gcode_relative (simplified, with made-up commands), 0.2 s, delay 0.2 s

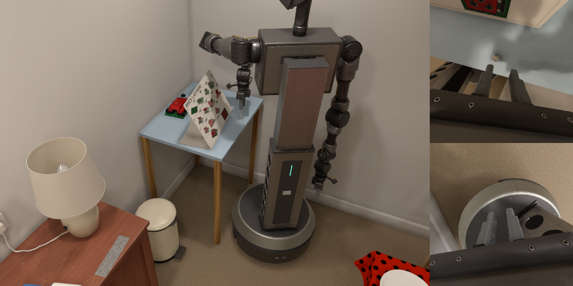R -71 -235 451, -16 0 -99, -89 43 14, 20. L 278 210 887, 1 0 -100, 91 -41 1, 29. Base. Camera -1472 482 2042, 77 -5 -63, -6 -100 0

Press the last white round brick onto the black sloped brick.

T2 G91 G1 X-0.2 Y0.5 Z-1.2
